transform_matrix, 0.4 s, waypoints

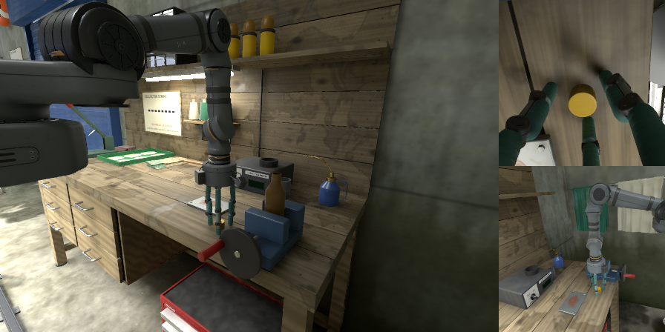R 481 -74 14, 0 0 -100, -81 -59 0, 58. Camera -10 -514 372, 80 54 -25, 57 -82 3
matrix: 0.589 -0.808 0.002 0.481 -0.808 -0.589 0.000 -0.074 0.001 -0.002 -1.000 0.014; gripper: 0.058

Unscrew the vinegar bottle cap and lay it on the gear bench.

matrix: 0.589 -0.808 0.003 0.482 -0.808 -0.589 0.001 -0.074 0.001 -0.003 -1.000 0.019; gripper: 0.060
